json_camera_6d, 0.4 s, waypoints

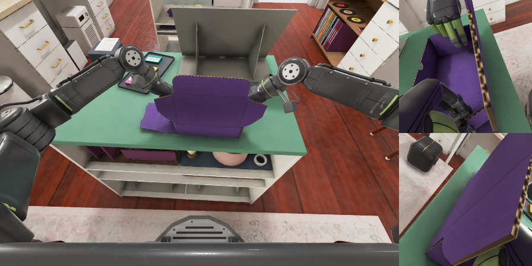R 129 -41 590, -3 57 82, -100 -8 2, 19, tips 15 27 124, 24 61 126, 6 61 124, -10 43 56, -22 41 51. L -91 -51 597, -3 79 61, -97 13 -22, 0, tips 15 -40 123, 23 -53 125, 5 -51 124, -10 -43 55, -22 -42 51. Base. Head 0 55. Camera 1226, 0 -57 -82
{"right": {"position": [0.129, -0.041, 0.590], "rotation": [-0.080, 0.815, -0.574, -0.996, -0.083, 0.021], "gripper": 0.019, "thumb": [0.015, 0.027, 0.124], "index": [0.024, 0.061, 0.126], "middle": [0.006, 0.061, 0.124], "ring": [-0.010, 0.043, 0.056], "little": [-0.022, 0.041, 0.051]}, "left": {"position": [-0.091, -0.051, 0.597], "rotation": [0.248, 0.602, -0.759, -0.968, 0.127, -0.215], "gripper": 0.000, "thumb": [0.015, -0.040, 0.123], "index": [0.023, -0.053, 0.125], "middle": [0.005, -0.051, 0.124], "ring": [-0.010, -0.043, 0.055], "little": [-0.022, -0.042, 0.051]}, "base": [0.000, 0.000, 0.000], "head": [0.000, 0.959]}

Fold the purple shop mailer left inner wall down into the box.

{"right": {"position": [0.129, -0.042, 0.589], "rotation": [-0.080, 0.816, -0.573, -0.997, -0.073, 0.035], "gripper": 0.018, "thumb": [0.015, 0.028, 0.124], "index": [0.023, 0.060, 0.124], "middle": [0.006, 0.061, 0.124], "ring": [-0.010, 0.043, 0.056], "little": [-0.022, 0.041, 0.051]}, "left": {"position": [-0.092, -0.049, 0.598], "rotation": [0.248, 0.606, -0.756, -0.968, 0.122, -0.219], "gripper": 0.000, "thumb": [0.018, -0.078, 0.101], "index": [0.020, -0.040, 0.119], "middle": [0.005, -0.032, 0.112], "ring": [-0.010, -0.043, 0.055], "little": [-0.021, -0.041, 0.052]}, "base": [0.000, 0.000, 0.000], "head": [0.001, 0.959]}
